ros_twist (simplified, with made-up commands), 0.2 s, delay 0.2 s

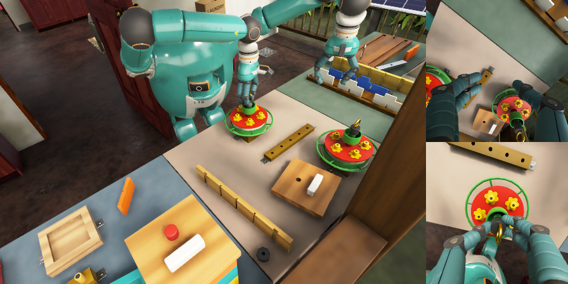R 392 53 144, 2 -1 -100, 49 -87 2, 15, tips 0 -16 145, 12 16 146, -12 15 146. L 506 300 192, -3 1 -100, 72 70 -2, 53, tips 0 36 145, 12 -35 147, -12 -35 147. Base. Camera 996 -331 654, -67 25 -70, 44 89 -10

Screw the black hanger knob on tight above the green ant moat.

right_twist: {linear: {x: 0.000, y: 0.000, z: 0.000}, angular: {x: 0.00, y: 0.00, z: 0.00}}
right_gripper: {position: 0.008}
right_thumb: {thumb_x: 0.000, thumb_y: -0.076, thumb_z: 0.030}
right_index: {index_x: 0.000, index_y: 0.056, index_z: 0.021}
right_middle: {middle_x: 0.000, middle_y: 0.062, middle_z: 0.023}
left_twist: {linear: {x: 0.000, y: 0.000, z: 0.000}, angular: {x: 0.00, y: 0.00, z: 0.00}}
left_gripper: {position: 0.054}
left_thumb: {thumb_x: 0.000, thumb_y: 0.000, thumb_z: 0.000}
left_index: {index_x: 0.000, index_y: 0.000, index_z: 0.000}
left_middle: {middle_x: 0.000, middle_y: 0.000, middle_z: 0.000}
cmd_vel: {linear: {x: 0.000, y: 0.000}, angular: {z: 0.00}}
